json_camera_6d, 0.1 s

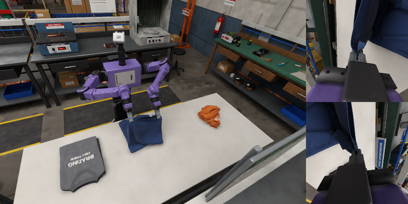R -158 128 1033, 20 97 14, 38 6 -92, 4. L 41 115 1127, 20 97 14, -39 -5 92, 8. Base. Camera 1909, 7 -74 -67
{"right": {"position": [-0.158, 0.128, 1.033], "rotation": [0.902, -0.240, 0.359, 0.383, 0.059, -0.922], "gripper": 0.004}, "left": {"position": [0.041, 0.115, 1.127], "rotation": [-0.901, 0.238, -0.363, -0.386, -0.054, 0.921], "gripper": 0.008}, "base": [0.000, 0.000, 0.000]}

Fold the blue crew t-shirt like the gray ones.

{"right": {"position": [-0.166, 0.128, 1.054], "rotation": [0.902, -0.244, 0.356, 0.383, 0.074, -0.921], "gripper": 0.000}, "left": {"position": [0.035, 0.112, 1.137], "rotation": [-0.901, 0.242, -0.360, -0.386, -0.068, 0.920], "gripper": 0.007}, "base": [0.000, 0.000, 0.000]}
